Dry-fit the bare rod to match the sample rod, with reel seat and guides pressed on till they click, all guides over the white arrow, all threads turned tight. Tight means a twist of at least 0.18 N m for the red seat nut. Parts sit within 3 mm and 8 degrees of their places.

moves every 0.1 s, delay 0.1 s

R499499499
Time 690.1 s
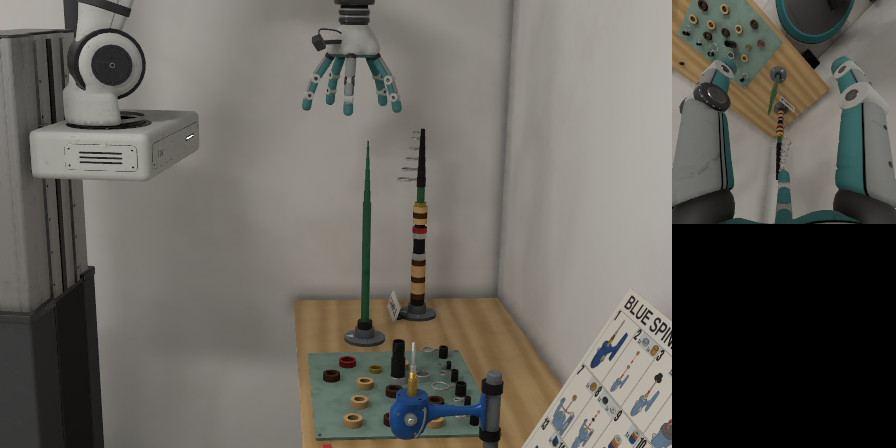C514 R510549687500600500512500599158t500410647i585472647m553573647r447573647l415472647e425442651

R499501499
R499507499e500508500
R498514499e499516500
R498520499e500520500
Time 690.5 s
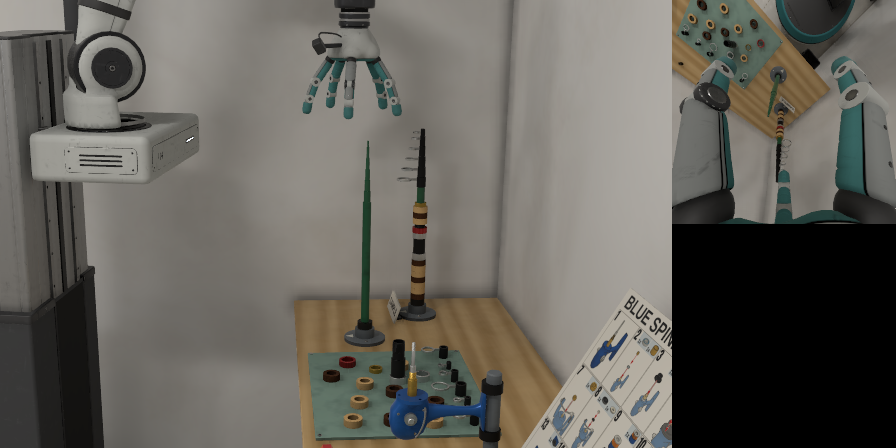C514 R510551687500600500512500599158t500410647i585472647m553573647r447573647l415472647e426443651

R499524499e502521501
R499524499e502521501
R499520499e500520500
R499518498e499520500
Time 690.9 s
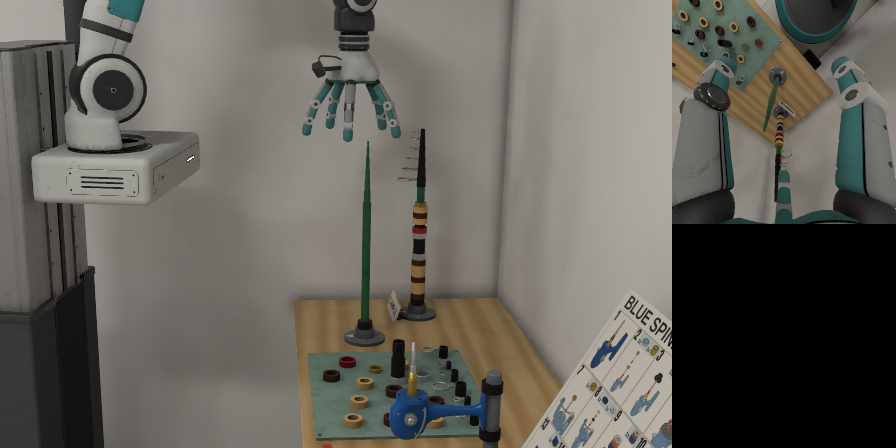C514 R510562687500600500512500599158t500410647i585472647m553573647r447573647l415472647e426452651

R499519498e500520500
R499518499e500520500
R498519499e500520500
R498519499e500520500
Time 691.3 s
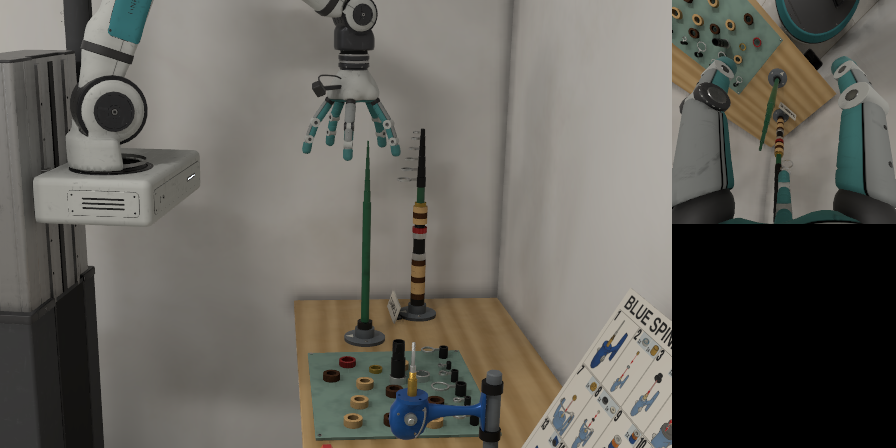C514 R510571687500600500512500599158t500410647i585472647m553573647r447573647l415472647e426461651

R499518499e500520500
R499515499e499520500
R499508499e498515499
hold
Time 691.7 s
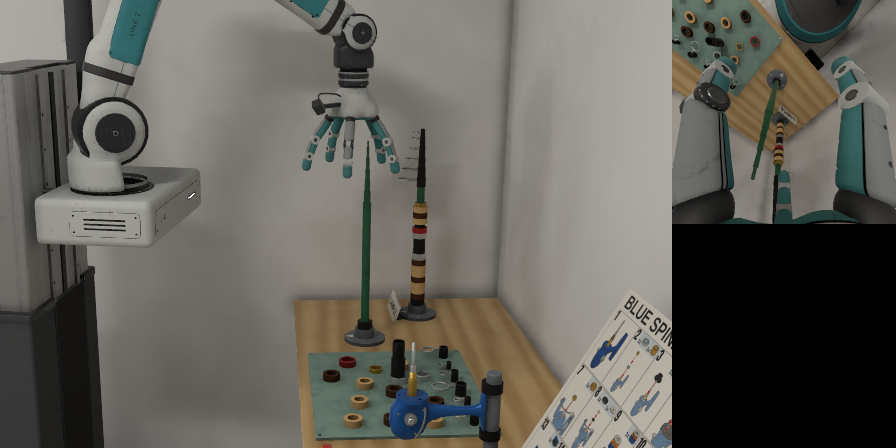C514 R510579687500600500512500599158t500410647i585472647m553573647r447573647l415472647e426470651

hold
R499500499
hold
hold
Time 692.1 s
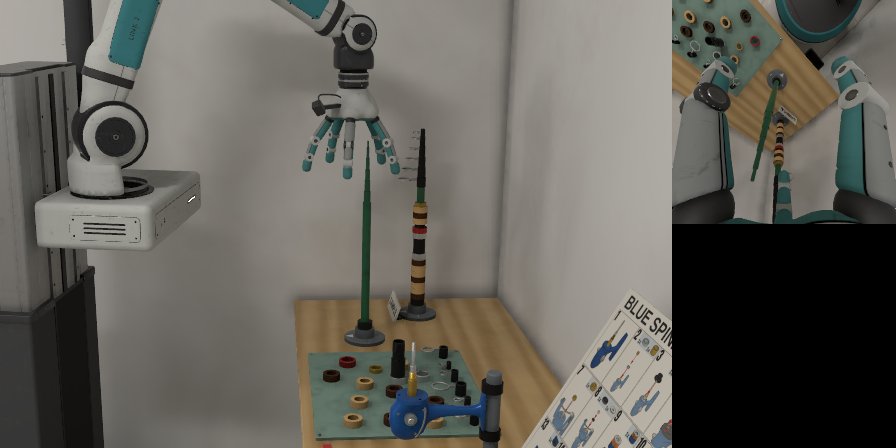C514 R510579687500600500512500599158t500410647i585472647m553573647r447573647l415472647e425472651

R492499495t500503500i497501500m498498500r502498500l503501500
R486499492t500506500i494502500m496495500r504495500l506502500
R482499489t500509500i491503500m495492500r505492500l509503500
R480500487t500510500i491503500m494492500r506492500l509503500
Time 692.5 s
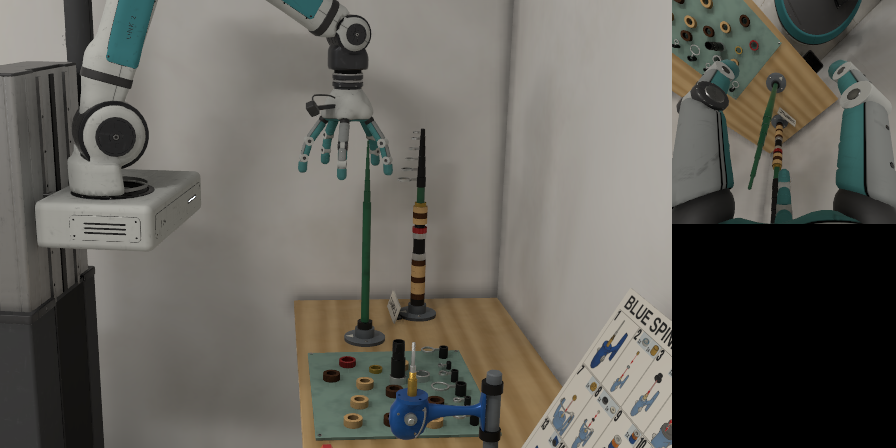C514 R506579685500600500512500599154t500415647i581474647m550569647r450569647l419474647e423471649

R477500485t500509500i490503500m494492500r506492500l510503500
R474500484t500507500i490503500m494492500r506492500l510503500
R477506481500499500500t500505500i490503500m494491500r506491500l510503500
R484513479t500505500i490504500m494491500r506491500l510504500
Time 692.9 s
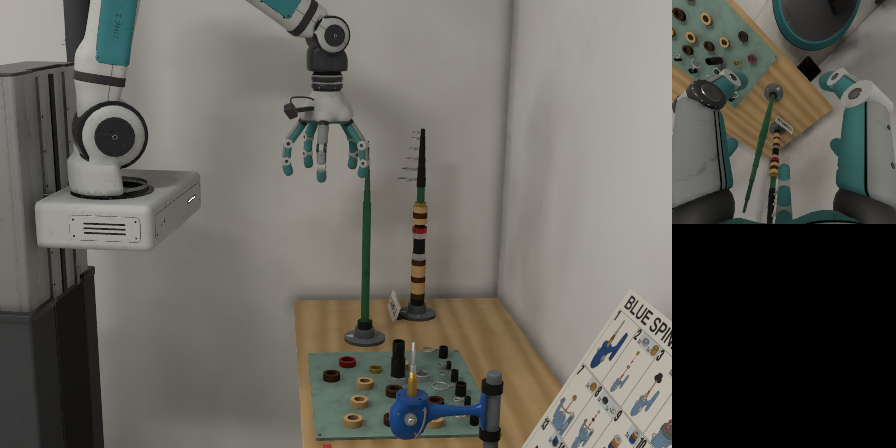C514 R496579678500600500511500599129t500426647i568478647m542558647r458558647l432478647e413469645

R489518478500498500500t500506500i490504500m494491500r506491500l510504500
R493520478500498500500t500507500i490504500m493491500r507491500l510504500
R498523479500498500500t500508500i489503500m493491500r507491500l511503500
R502526479500497500500t500509500i489503500m493491500r507491500l511503500
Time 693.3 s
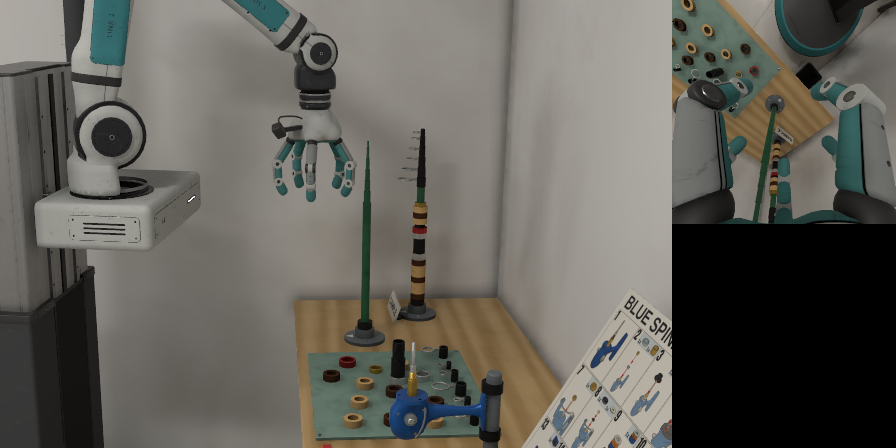C514 R492588669500600501509499600106t500434647i556482647m535548647r465548647l444482647e410469643

R503527479t500509500i489503500m493491500r507491500l511503500
R504526480499498500500t500509500i489504500m493491500r507491500l511504500
R504526480499497500500t500509500i489504500m493490500r507490500l511504500
R503527480500497500500t500509500i489504500m493490500r507490500l511504500
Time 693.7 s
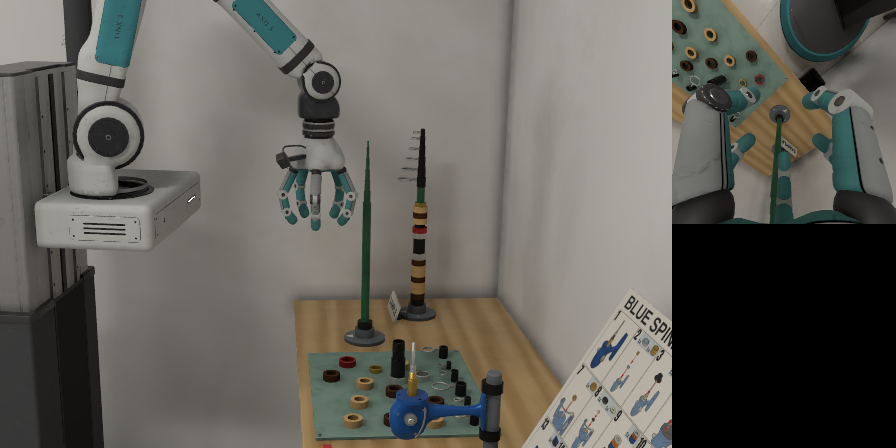C514 R494600660500600500504500600081t500445647i543486647m526537647r474537647l457486647e418470644

R503526479500498500500t500510500i489504500m493490500r507490500l511504500
R504526479500498499500t500511499i494502499m497495499r503495499l506502499
R504526480500497499500t500511499i495501499m497496499r503496499l505501499
R503526480500497500500t500511500
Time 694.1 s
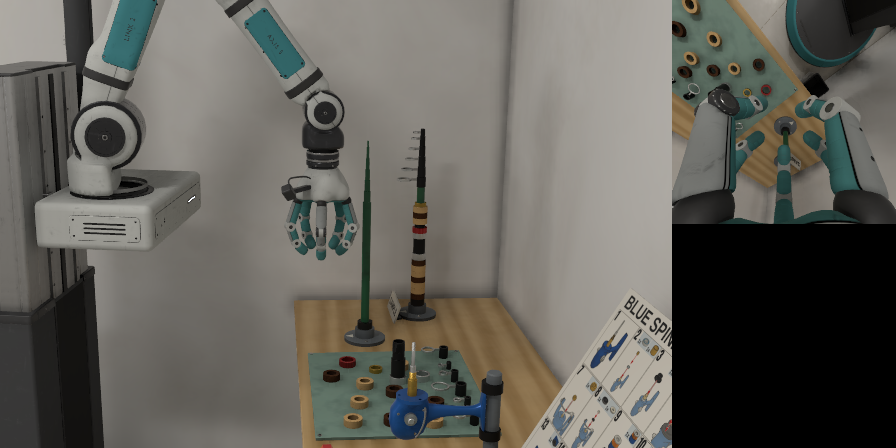C514 R496612651500600501501499600057t500458647i532490647m520527647r480527647l468490647e428472644

R503526480499497500500t500502500i496501499m497497499r503497499l504501499
R504527480499498499500t500508497i484505494m491487494r509487494l516505494
R504526480500498499500t500502500i500500501m500500501r500500501l500500501
R503526480500497499500t500502500i499500500m500499500r500499500l501500500
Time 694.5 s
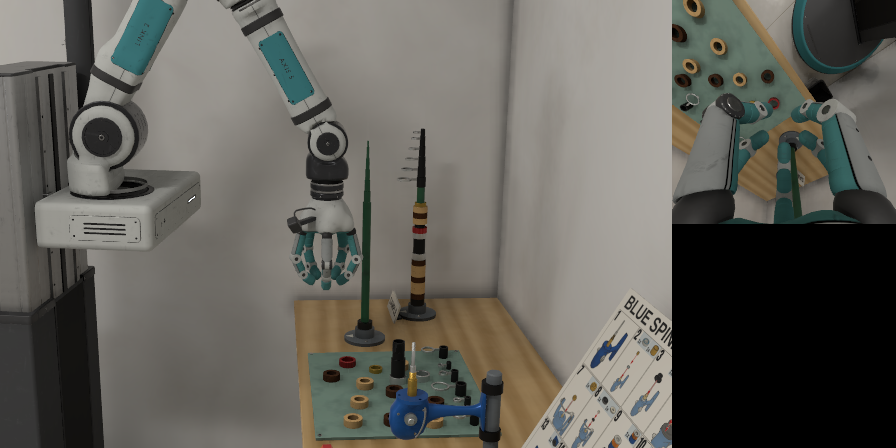C514 R498625643499600500497500600038t500467645i523492644m514520644r486520644l477492644e440477642

R503526480t500508498i493503497m495494497r505494497l507503497
R503527481500498500500t500501500i504499501m503504501r497504501l496499501
R502527483500498500500t500499501
R501526486500498499500
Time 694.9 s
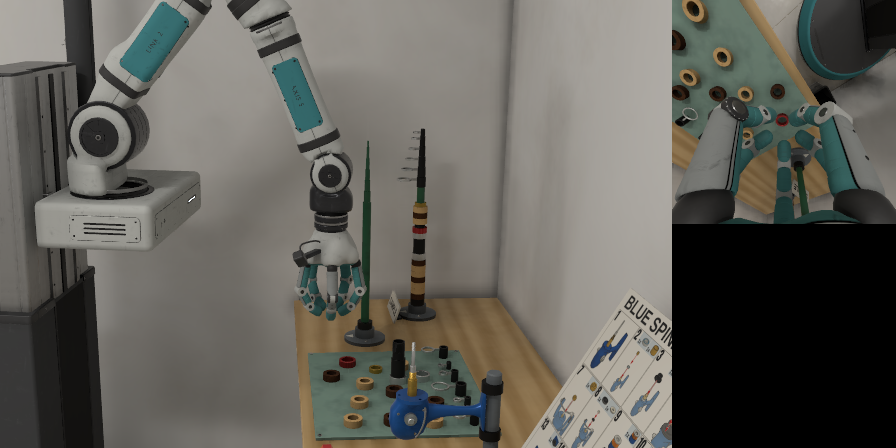C514 R500637635499600501493499600037t500471645i524492644m515520644r485520644l476492644e452483638

R501524490
R501521493499499500500
R500518496
R499515498
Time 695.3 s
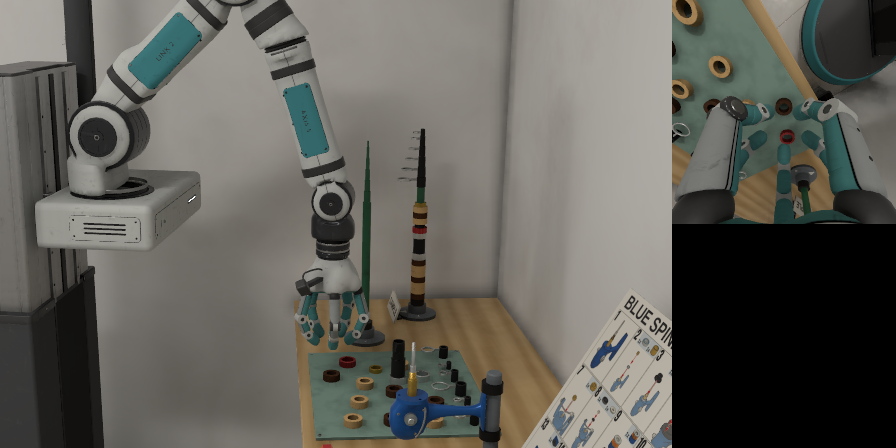C514 R501648631499600500491500600047t500468646i529491646m518526646r482526646l471491646e461490635

R499508499
hold
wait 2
R499499499
hold
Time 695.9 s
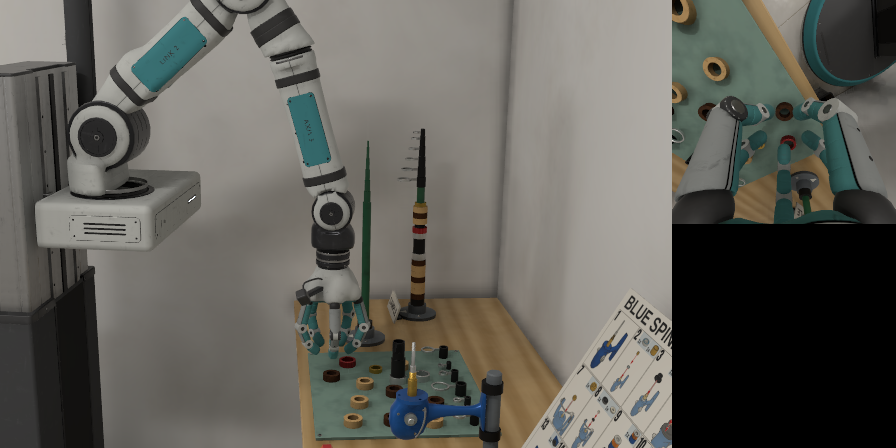C514 R501651630499600500491500600047t500468646i529491646m519526646r481526646l471491646e464493634

hold
R498498498
hold
hold
hold
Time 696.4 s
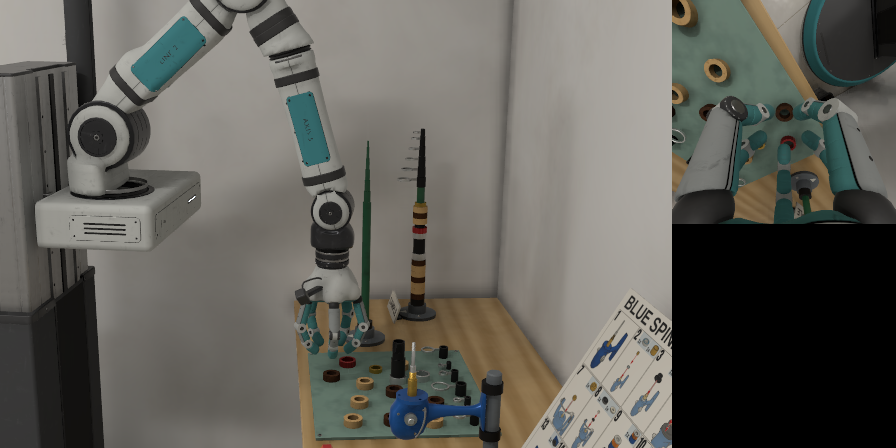C514 R500651630499600500491500600047t500468646i529491646m519526646r481526646l471491646e464493634

R500507502
R500516503
R499521502
R499523502500500499500t500501500i499500500m500499500r500499500l501500500
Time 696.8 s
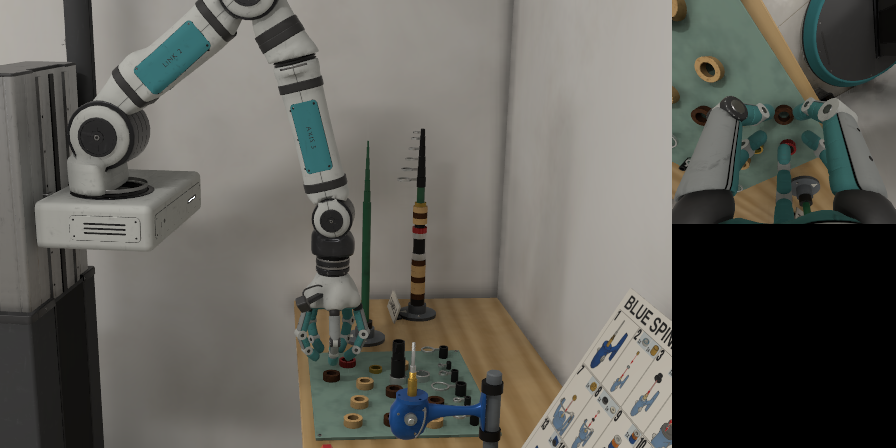C514 R501655631499600500491500600047t500468646i529491646m519526646r481526646l471491646e466496634

R499521501t500505500i496501500m497496500r503496500l504501500
R499517500t500508500i492502500m495494500r505494500l508502500
R499510499t500510500i490503500m494492500r506492500l510503500
Rt500501499i498501499m499498499r501498499l502501499
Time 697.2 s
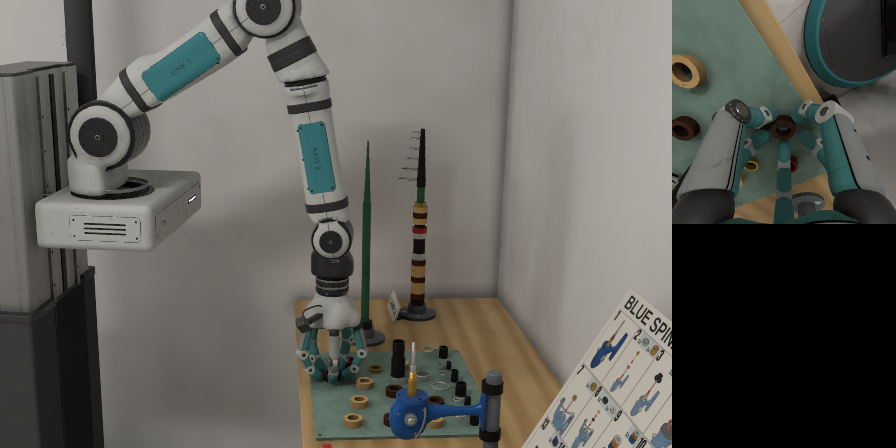C514 R501664632500600500491500600036t500474646i525492647m515522646r484522646l475492647e473503634

Rt500504498i494502497m496495497r504495497l506502497
R499497499t500504498i494502497m496495497r504495497l506502497
R500488499t500505499
R500477500r503496499
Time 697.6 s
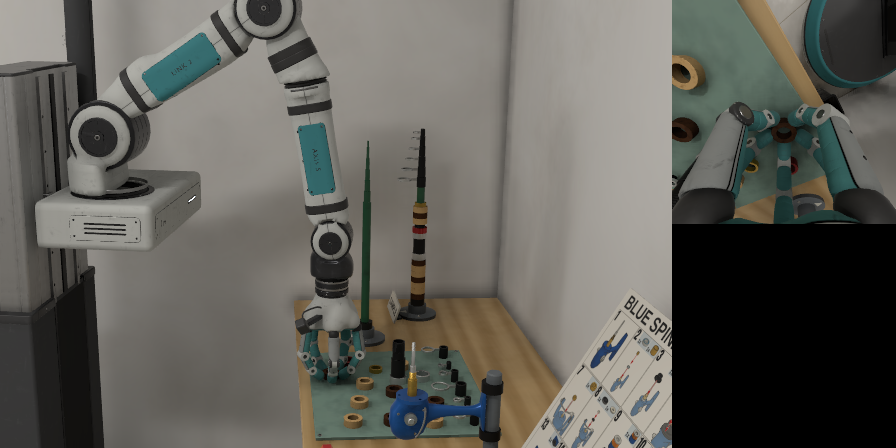C514 R501664631500600500491500600027t500478645i520493645m513517645r487518645l480493645e473503634

R499464501m498497499
R499454502
R501449505501501500500
R502449508m497496498
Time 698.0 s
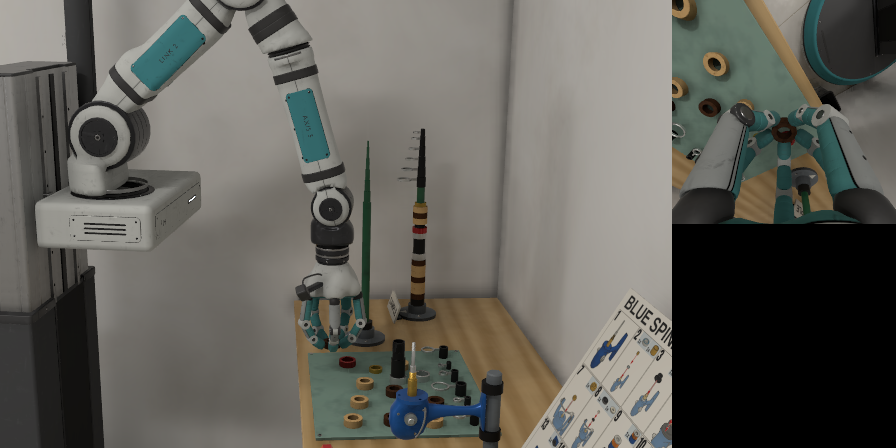C514 R501647632500600500491500600027t500479646i521493645m513518645r487518646l480493645e463492636

R503449513500501501500
R505450517500502501500
R506451519500502500500
R506452521500502500500
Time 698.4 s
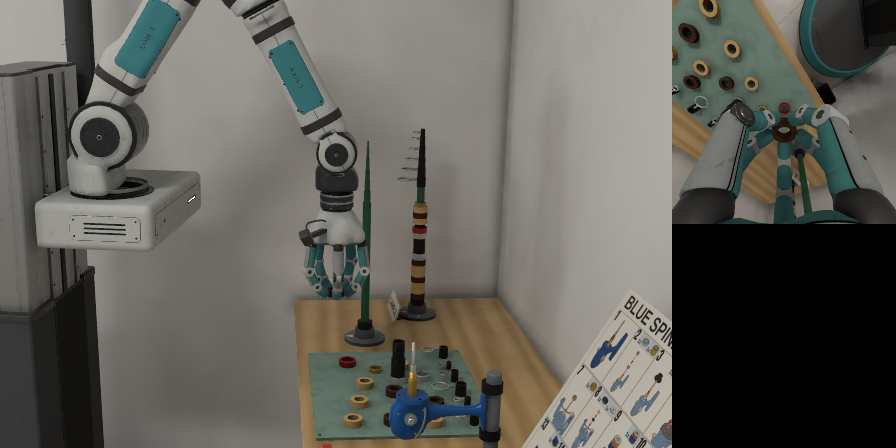C514 R503624639500600500493500600027t500478646i521494645m513517645r487518646l480493645e446479640

R506452522501502501500
R507452522501502501500
R507453521500503500500
R506453521500503500500
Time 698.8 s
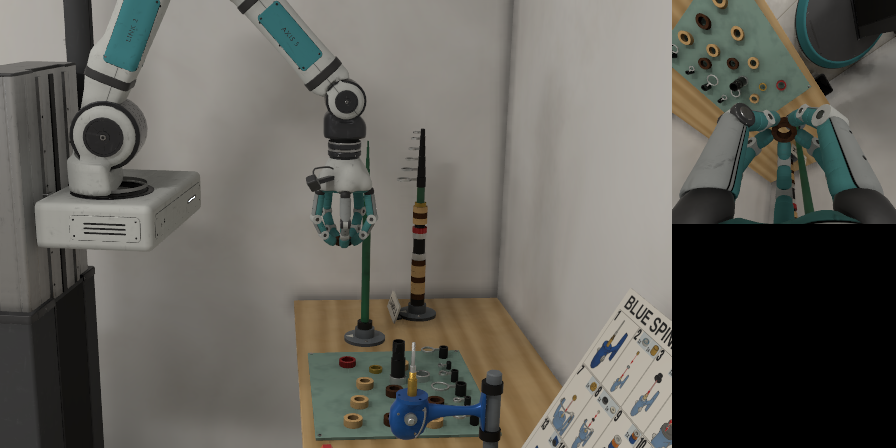C514 R506603649500600500497500600027t500478646i521494646m512518645r488518646l480493645e431473643

R506452522501502500500l503502499
R506452522501502500500
R506453521500502501500
R507453521500502501500
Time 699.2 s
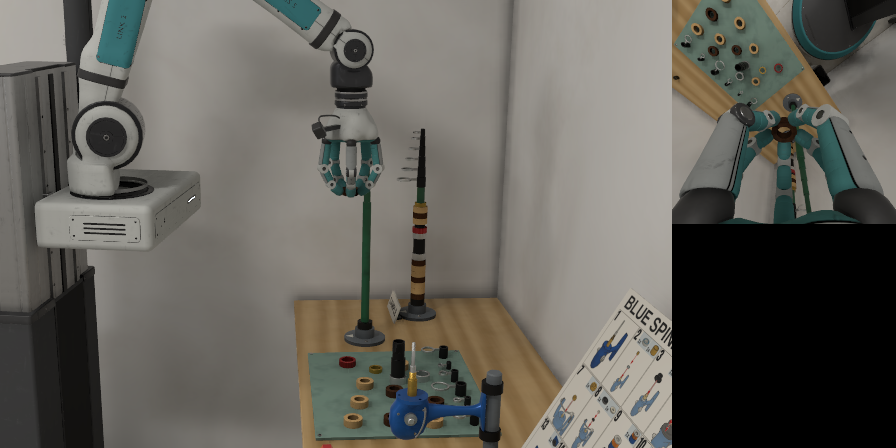C514 R509582659501600500501500600027t500478646i521494646m512518645r488518646l480493646e421470644

R508454524501503500500
R508457527
R510467533500501500500
R511479537500501500500
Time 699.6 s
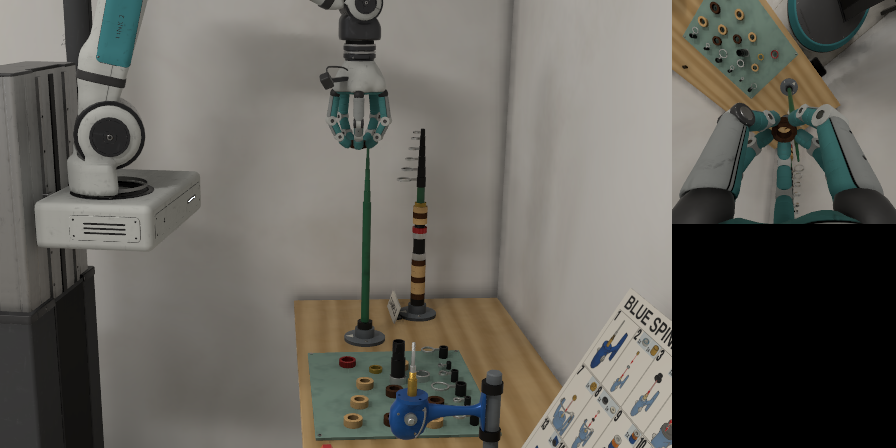C514 R513562671501600500504500600027t500478646i521494646m512518645r488518646l480493646e418470645

R510491533i495501498m499496498l504503498
R507498525
R503499512
R500499503501500500500
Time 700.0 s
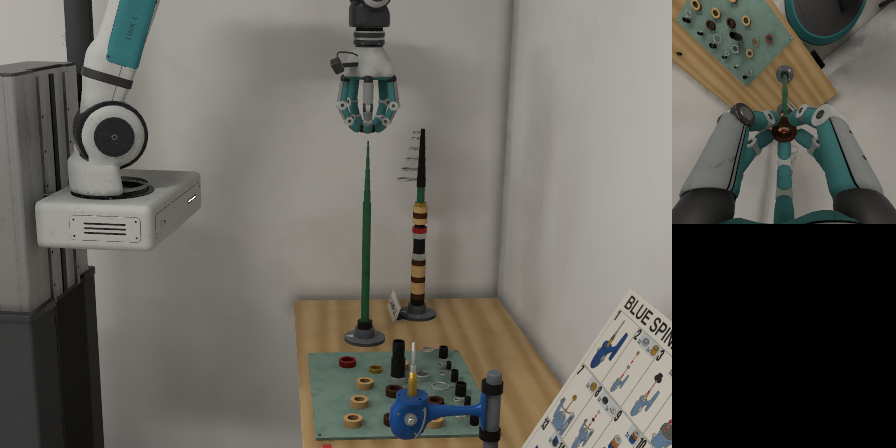C514 R517559685500600499504501600027t500479646i521493646m513517645r488518646l480494646e424471649

hold
hold
R499510499t500502499i496501499m498497499r502496498l503501499
R499522498501500500500m499497499r501497498l502501499
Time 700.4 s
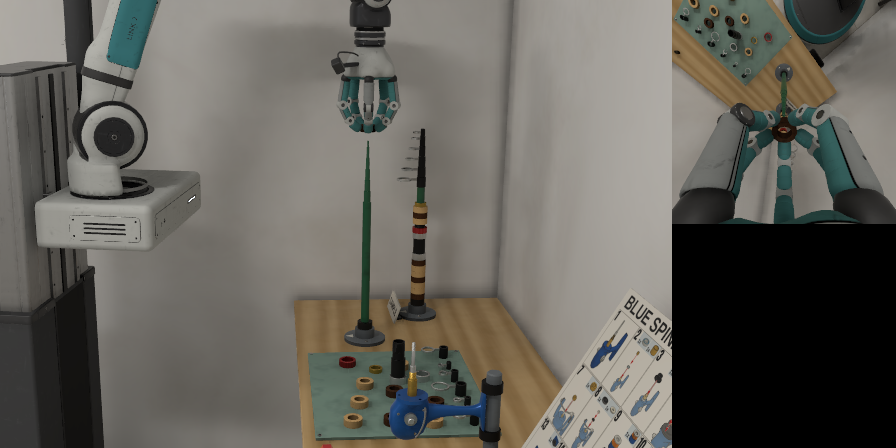C514 R518559685500600500504500600027t500479646i521493646m513517645r488518646l480494646e425472649

R499530498504500500500i497500499m499498500r501497499
R499533497508500500500t500501499r501498499l501501499
R499532496513500499500
R499530496517500499500t500501500r501498499l501501500
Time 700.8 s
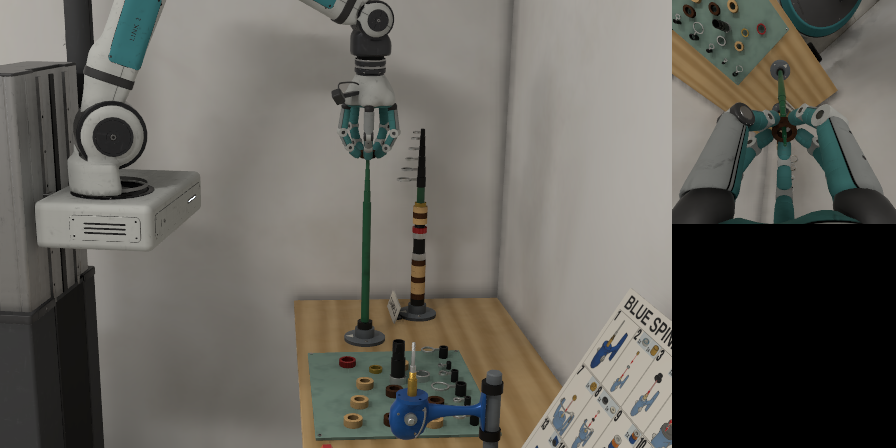C514 R518573685500600509504491600028t500478646i521493646m513518646r488518646l480493646e428472650

R498529495518500499500l501501500
R498527495518500499500
R498517495519501499500i497501499r500499500
R499506495519501499500
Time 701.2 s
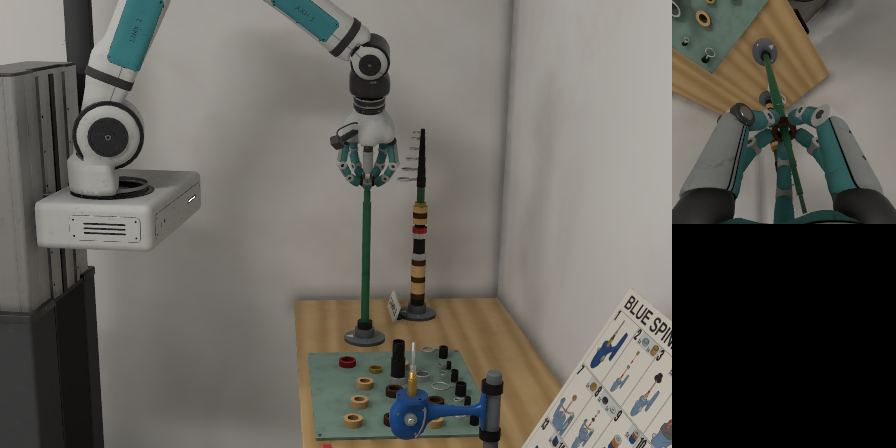C514 R518586684501593536504464593028t500478646i521493646m513517646r487518646l479493646e431473647

R499502495518500499500
R498502496518500499500r501498499
R499501496518500499500m499498499
R499501496518500499500i498501499l501499500
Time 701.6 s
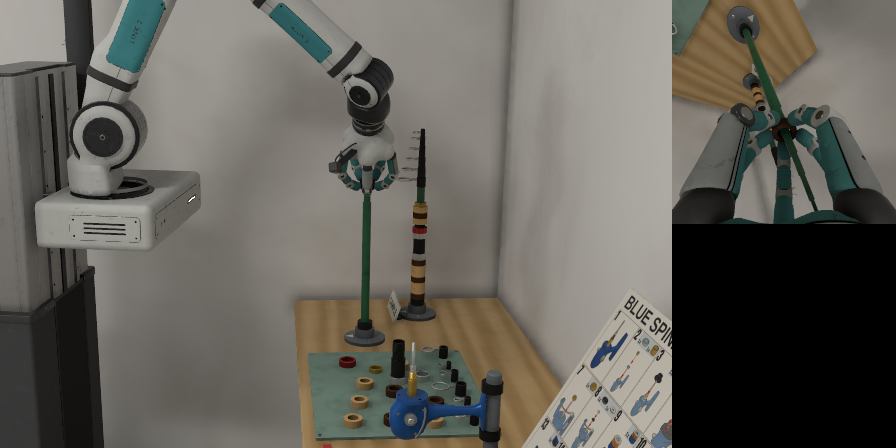C514 R518587683503580560504440580029t500478646i520493646m514518647r487518646l479494646e435474643

R499501496518500499500
R498502496518500499500m497498498
R498509497514500499500l501500499
R499517498509499500500i499500499
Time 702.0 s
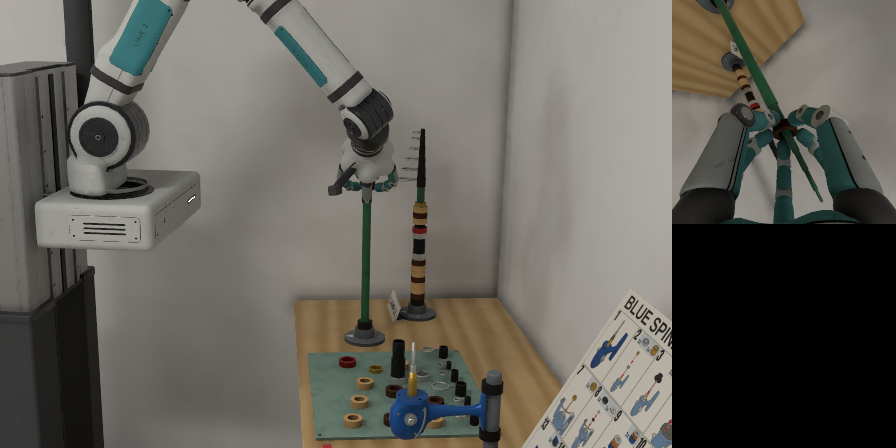C514 R518588682504561579503421561030t500479646i520494646m514520647r486519646l479493646e441477639

R499522499504499500500i499500500l502501499
R499525499
R498527500
R498529500498500500500
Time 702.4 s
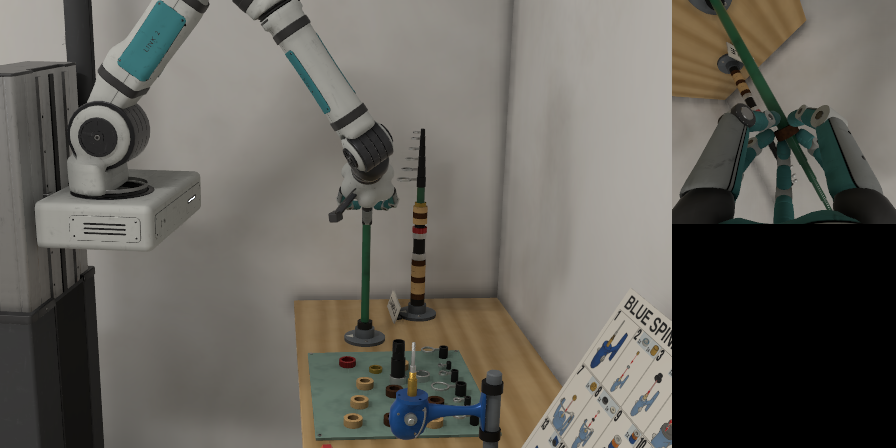C514 R518598682504557582502418557027t500479646i520493646m513518646r487517645l481494645e450482637

R499536500496500500500
R499545500494500500500
R499549500493500500500
R499550500492501500500m498497499
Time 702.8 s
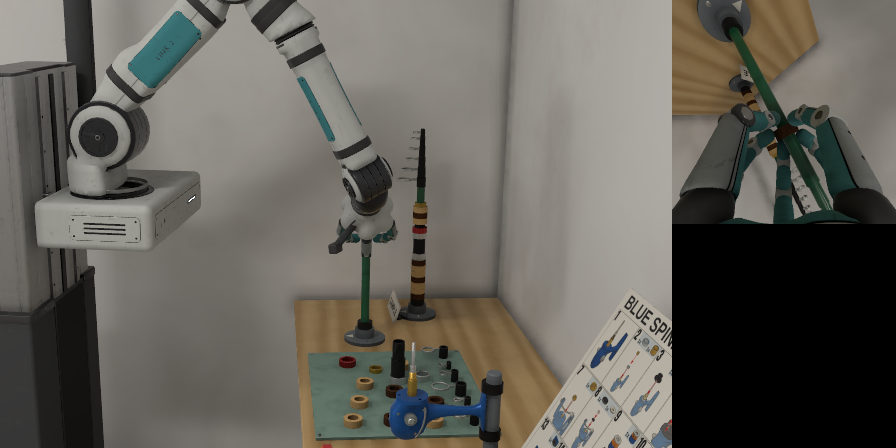C514 R518616682503562578503422562029t500479646i520493646m514519646r486518646l481494645e460489637

R499551500492501500500
R499551500492500500500
R499549500492500500500
R499546500493501500500
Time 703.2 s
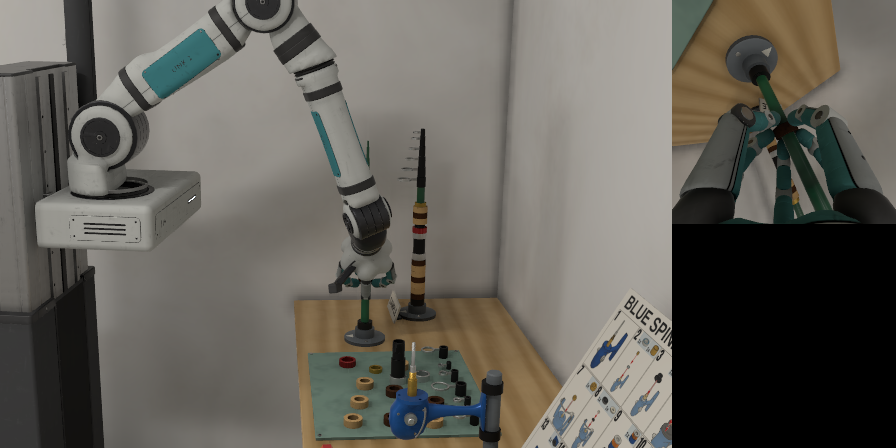C514 R518639683503571570503430571028t500479646i520493646m514518646r487517646l481494645e471501639

R499537499494501500500
R498526499495500500500
R499515499t500498500i501500499m500501499r499501500l498499500
R499507500t500493501i507498500m503505500r496506501l492498501
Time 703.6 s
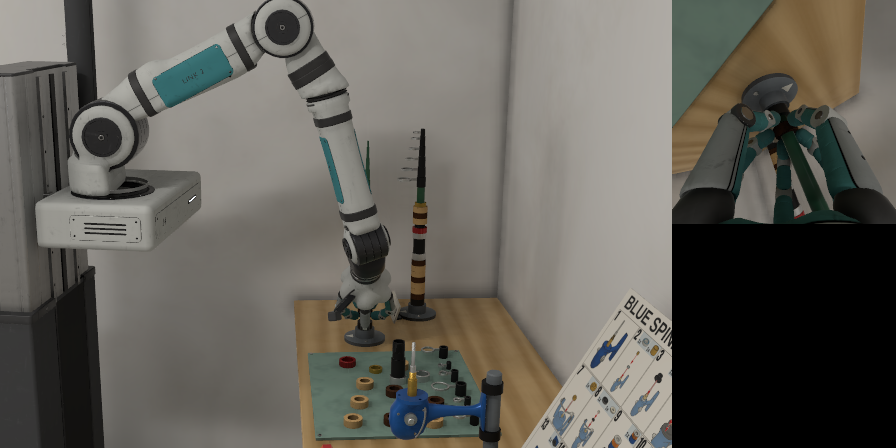C514 R518655683503576565503435576027t500479646i520493646m514518646r487517646l481494645e479511641

R499503499t500489501i510497501m505508501r495508501l489497501
Ri509497501r495507501l491497501
hold
R499498500
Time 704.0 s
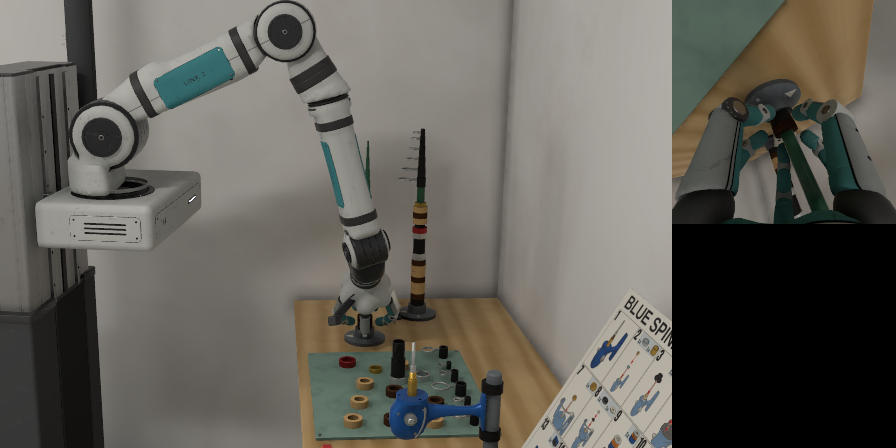C514 R518656682503576564503436576045t500469646i529491647m518525647r482525647l471491646e480513642

hold
hold
R499495489499500500500
R498491478497500500500
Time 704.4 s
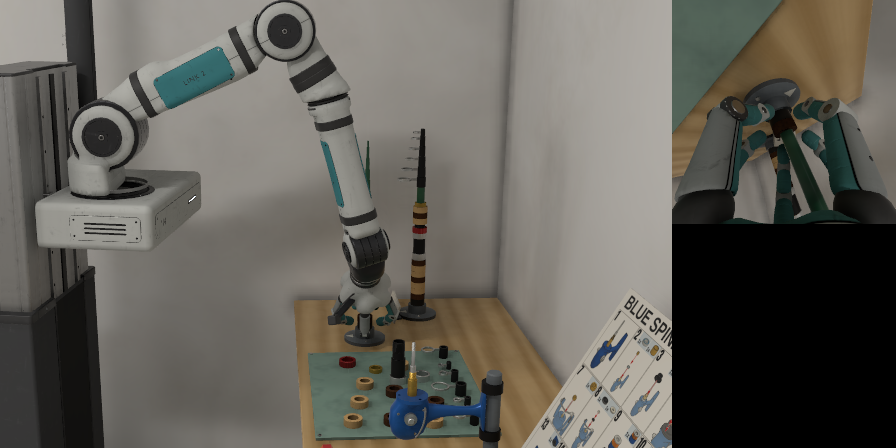C514 R518656682503577564503436577047t500468646i530490647m519526647r481526647l470490647e479513642

R497487467493500500500
R497485459490500500500
R497487455486500501500
R496490454483500501500
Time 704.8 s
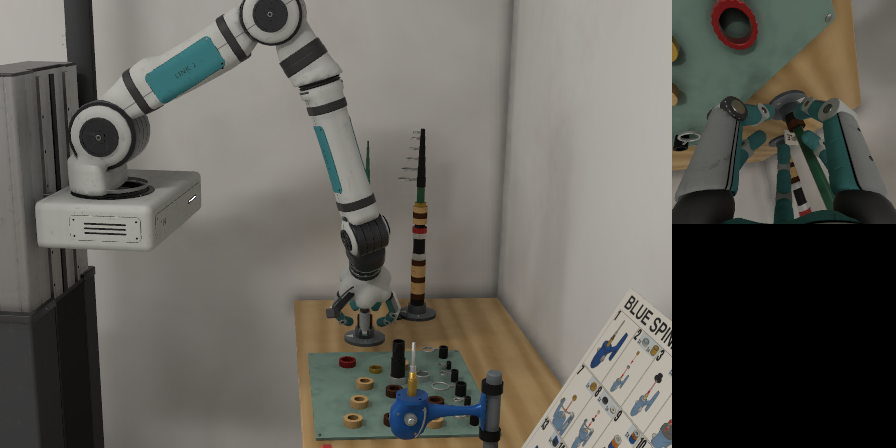C514 R517651666503584555504445584047t500468646i530490647m519526647r481526647l470490647e475506636

R497491455482500501500
R496492455482500501500
R496492455481500501500
R496492456481500501500
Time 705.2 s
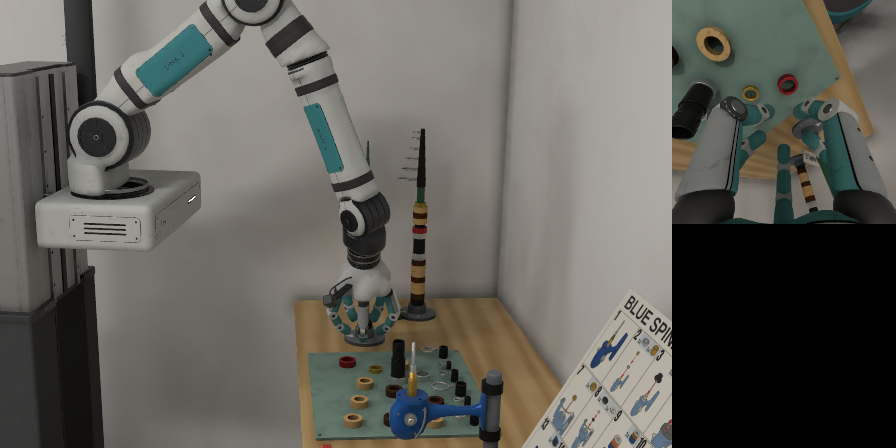C514 R515647646502595531505469595048t500468646i530490647m519526647r481526647l470490647e468498633

R497492456482500501500
R497493454483500501500
R496493451487500501500
R495494450491500501500
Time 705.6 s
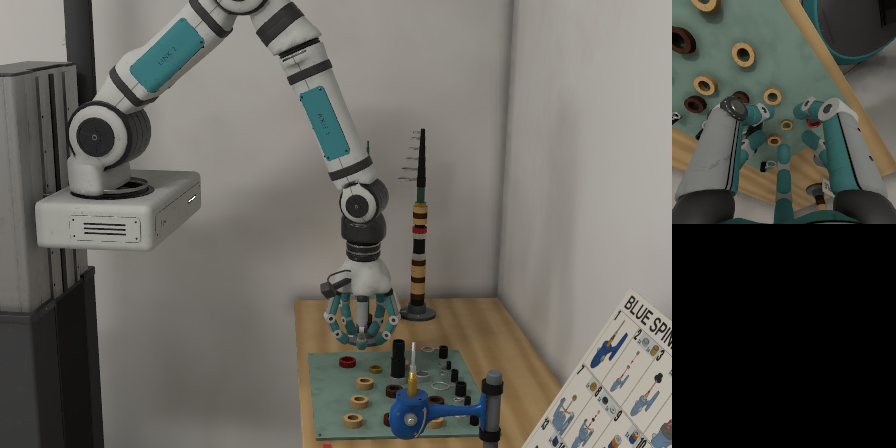C514 R514644625500600506505494600048t500468646i530490647m519526647r481526647l470490647e464494631

R496500452495500500500
R497508457
R497516473
R498520489
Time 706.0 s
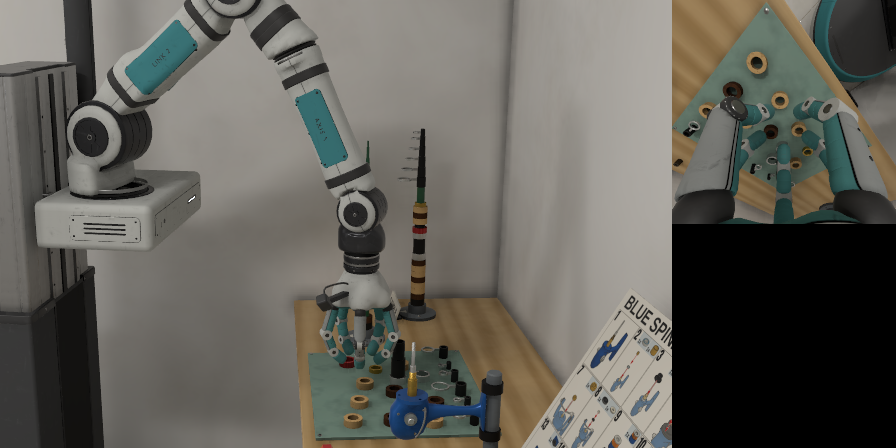C514 R513646605500600501505499600048t500468646i530490647m519526647r481526647l470490647e463495622

R499513498
hold
hold
hold
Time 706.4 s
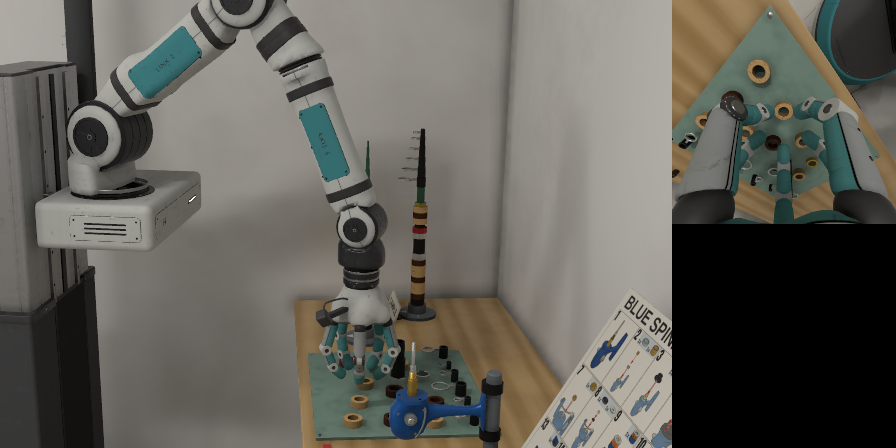C514 R513651604500600500505500600048t500468646i530490647m519526647r481526647l470490647e466499620

hold
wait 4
R499507501
R499515501
R500521500
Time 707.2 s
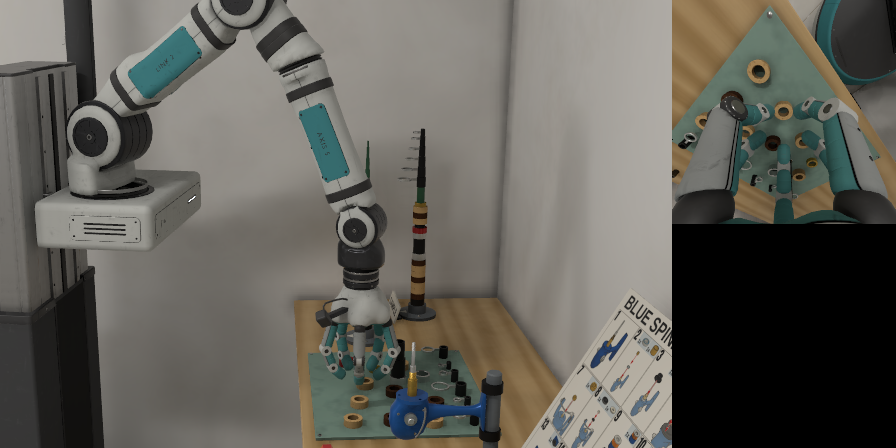C514 R513652605500600500505500600048t500468646i530490647m519526647r481526647l470490647e467500620

R499523500t500502500i498501500m499498500r502498500l502501500
R499521500t500505500i495502500m497495500r504495500l505502500
R499516500t500508500i492503500m495493500r505493500l508503500
R499509500t500510500i490503500m494491500r505494500l510503500
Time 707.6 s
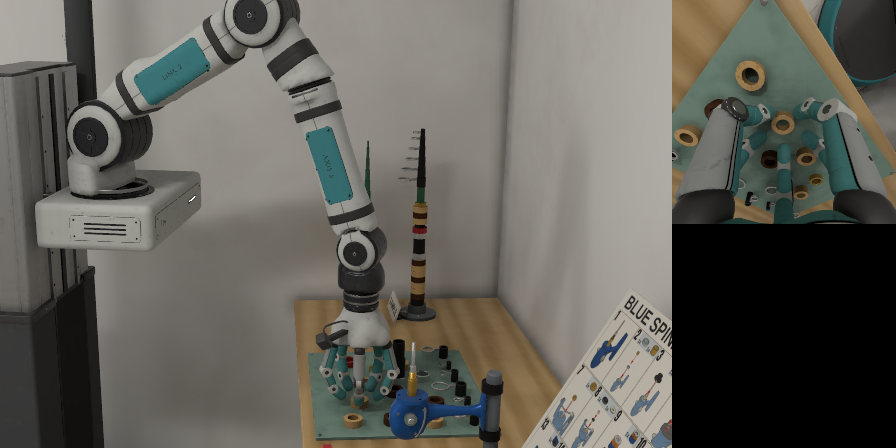C514 R513662605500600500505500600043t500470646i529491647m518524647r483524647l471491647e472507618

Rt500505500i495502500m496495500r504495500l505501500
Rt500505500i495502500m497496500r503496500l505502500
R499498499t500502499i496501498m497496498r503496498l504501498
R499489499t500504497i494502496m496495496r504495496l506502496
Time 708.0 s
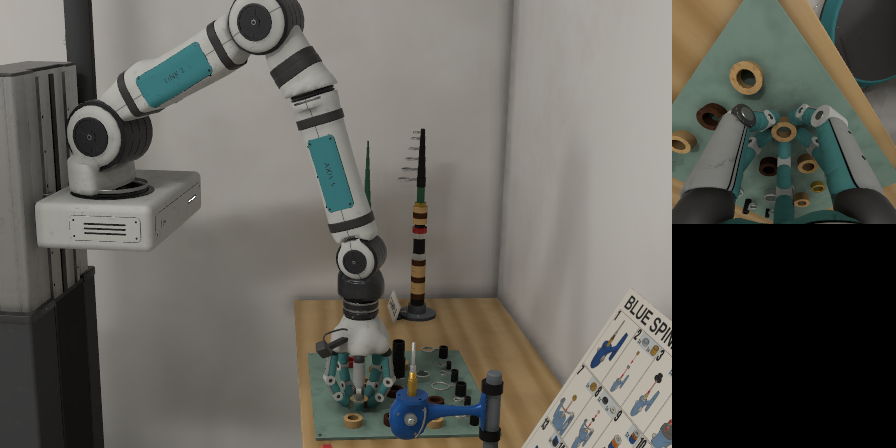C514 R513664605500600500505500600028t500478647i521493647m513518647r487518647l479493647e473509618

R499477500m496495496
R499463501t500503498i495501497l505502497
R499453504r503496498
R500449509m497496498
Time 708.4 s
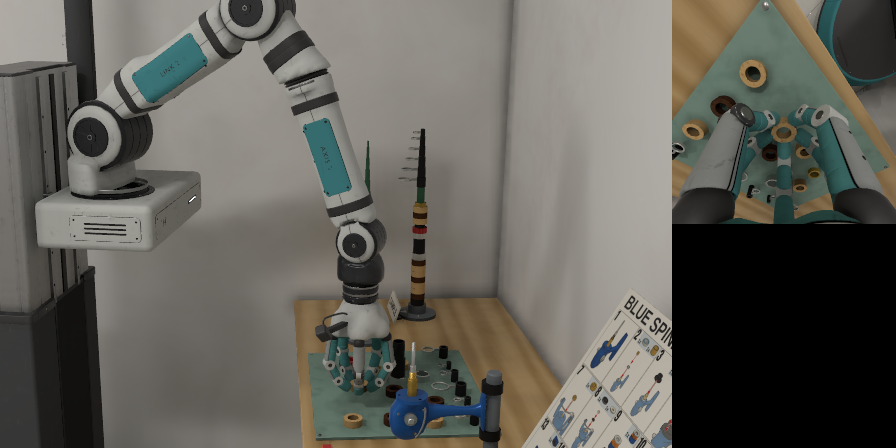C514 R513655605500600500505500600026t500479646i520493646m512517646r488518646l480493646e468501619

R500449514
R501451521
R501454526
R501456530
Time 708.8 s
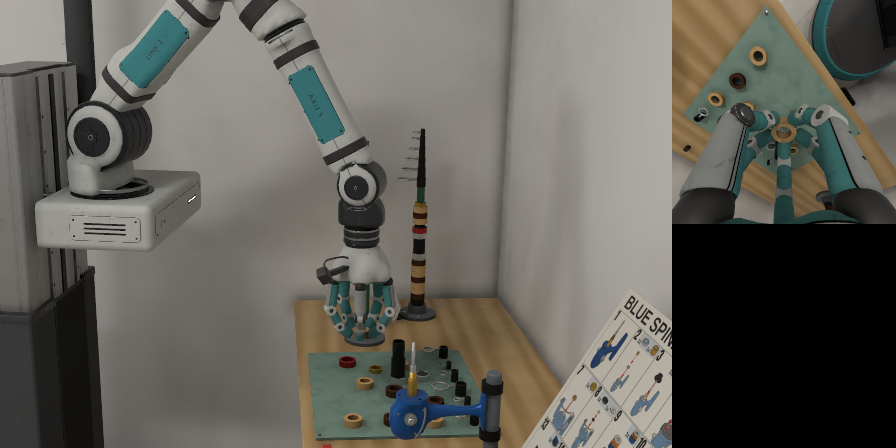C514 R513633611501600500505500600027t500479646i520493646m513517646r487518646l480493646e455487627

R501457532
R501458533
R501458533
R502458533
